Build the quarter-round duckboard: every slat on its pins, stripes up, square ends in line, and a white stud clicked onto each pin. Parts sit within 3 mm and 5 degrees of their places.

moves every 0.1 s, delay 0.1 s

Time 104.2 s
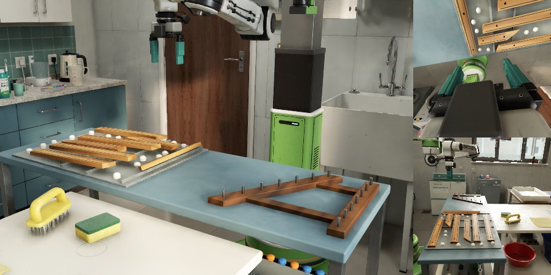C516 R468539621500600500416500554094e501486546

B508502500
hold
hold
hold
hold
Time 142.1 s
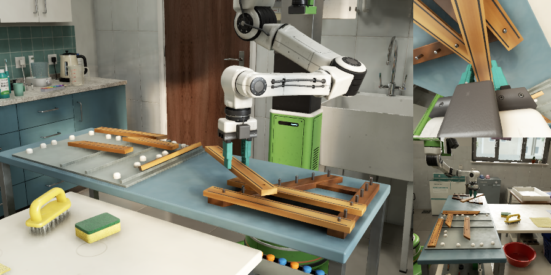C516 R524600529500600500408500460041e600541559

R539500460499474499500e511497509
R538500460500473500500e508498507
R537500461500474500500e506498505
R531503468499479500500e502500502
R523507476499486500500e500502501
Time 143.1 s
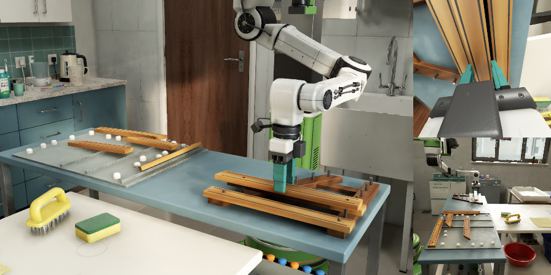C516 R550604503501600500445500416041e605541564

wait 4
R500502500
R500504500501500500500
R499504501
R499504501
R500504500
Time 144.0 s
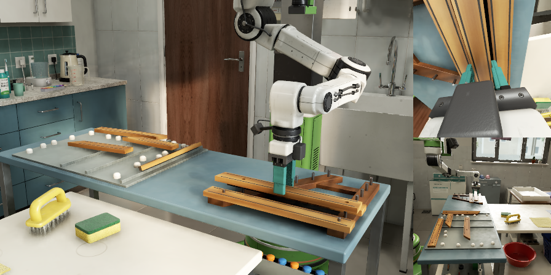C516 R550605503501600501445501417041e605542564

R501504500
R500503500
R500503500500500501500
R500502500
hold
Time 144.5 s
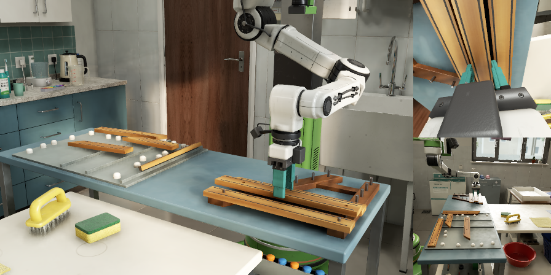C516 R550608503500600500445501416041e604543564

hold
hold
R500501500
R500503500
R500505501
R500504501
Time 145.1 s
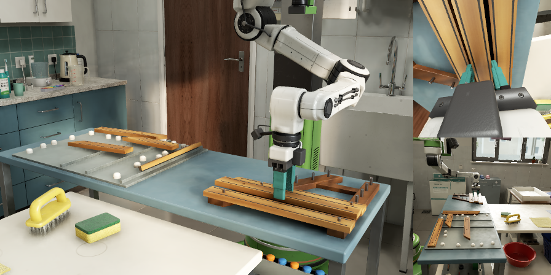C516 R550609503500600500445500416041e604544565

R500502500
hold
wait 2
R500500500500500500510
hold
hold
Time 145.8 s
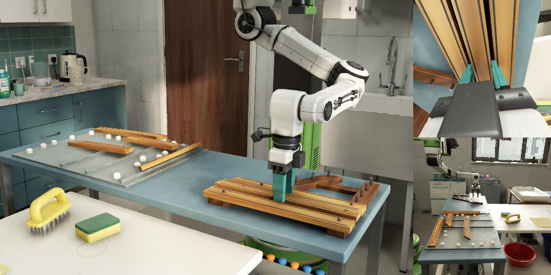C516 R550610503500600500445500416041e604545565

hold
hold
hold
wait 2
R500492501
R498484502
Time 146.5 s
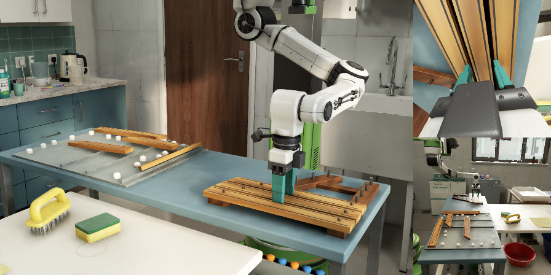C516 R550610503500600501445500416051e604545565

R492479509500504499500e503487495
R483479518501509497500
R472486529501515496500
R465494537501519495500
R462499540501520494500e485498485
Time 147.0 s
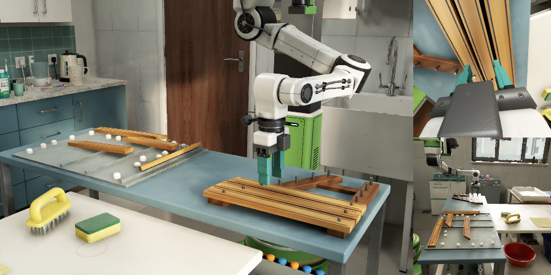C516 R541601512504600501432503426051e604540562

R461500540501520494500e482497482
R461500540502520495500e477498480
R461499540502520495500
R462499540501521494500e465498475
R461500540501521494500e461489470
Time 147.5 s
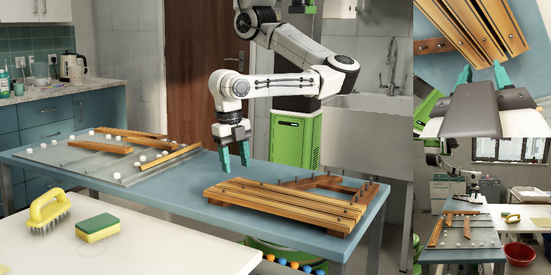C516 R520601533515599499411513456051e594540553

R462499540502520495500e454489471
R461499540502520495500e447486471
R461500540502520495500e440487474
R461500539501520494500e433483476
R461499539501521494500e428487483
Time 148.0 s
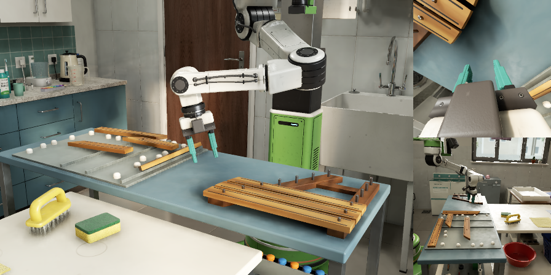C516 R499601554524597494403523492051e568533538

R461499539501521495500e428494492
R461499540502520495500e427493498
R461499539502520495500e425489504
R461499539501520494500e427494511
R462499538501520495500e433501518
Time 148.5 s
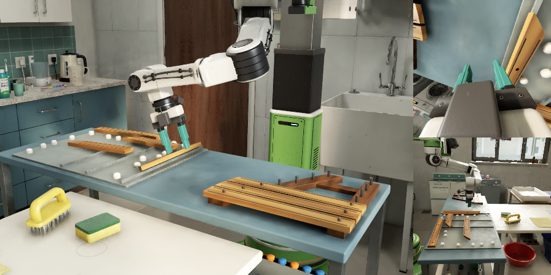C516 R478601575530594485410533529051e528528533

R466501534502518496500e442500521
R472502528501514496500e450490519
R481505518500508498500e466490514
R489507510
R496505504
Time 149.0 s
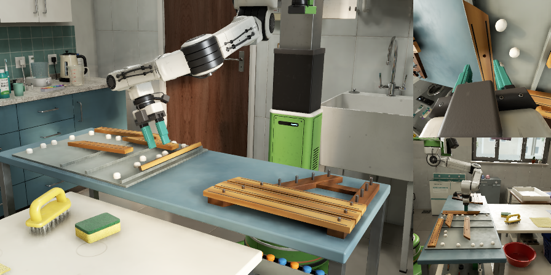C516 R463602589532592479423539550051e499525543

hold
hold
hold
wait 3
R501503500
R502507499
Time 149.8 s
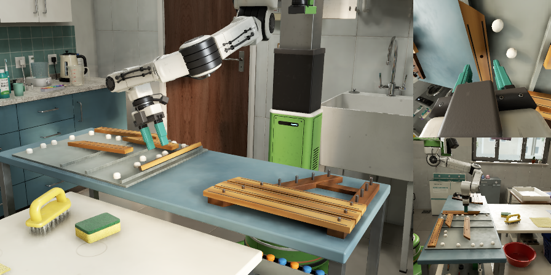C516 R463603590532592479422538550051e498526544

R504511497500500499500
R505514497
R505514497
R504512497
R503509498
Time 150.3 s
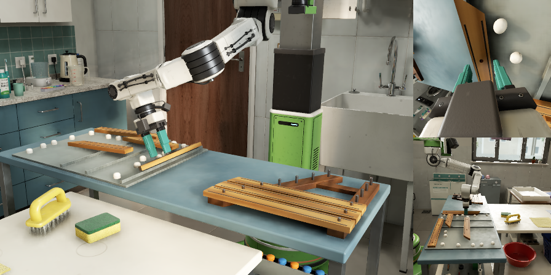C516 R465610588533592479423539550051e499529544

R503507499
R502504499
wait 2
R500500500500500500460
R500500500500500500460
R500499500500500500460
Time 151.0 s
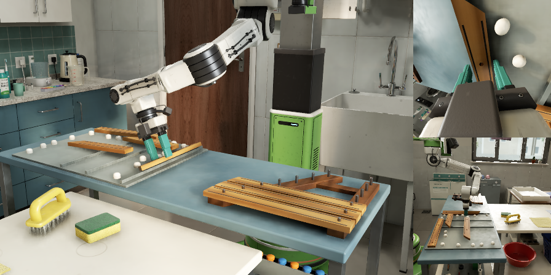C516 R466613588532592479423539550051e501531544

hold
R500500500500500500460
R500500500500500500490
R500500500500500500490
R500500500500501500490
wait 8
R501501500
Re504509501
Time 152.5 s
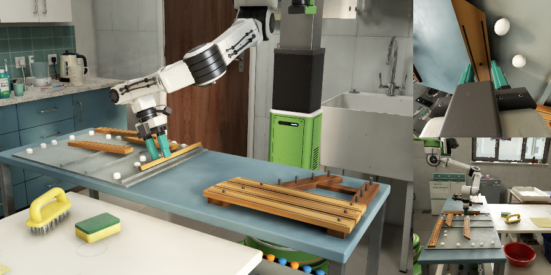C516 R466612588532592479423539551042e501531544

Re508517502
R500500500e509517502
R500494500500500500500e503503500
R501485500e501493497
R505471498e506490493
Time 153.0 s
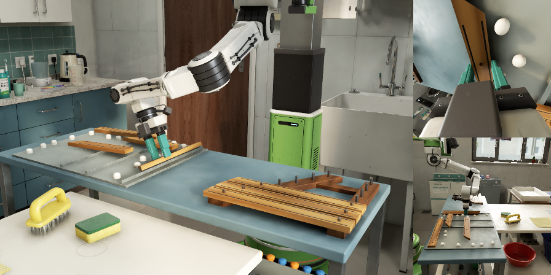C516 R466612588532592479423539551042e503536544

R511463495501502500500
R523473488505510503500
R535489481508518505500
R544498476510522506500e569482477
R546500476510522506500
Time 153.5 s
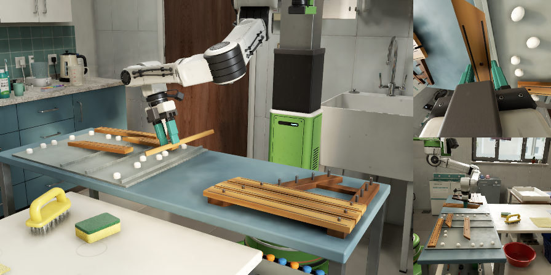C516 R475599583525595481429532563042e517529536

R547500476510521506500
R547500477509521506500e586476497
R547499477509521506500e591481509
R546499478509521505500e598496522
R547500477509521505500e598508538
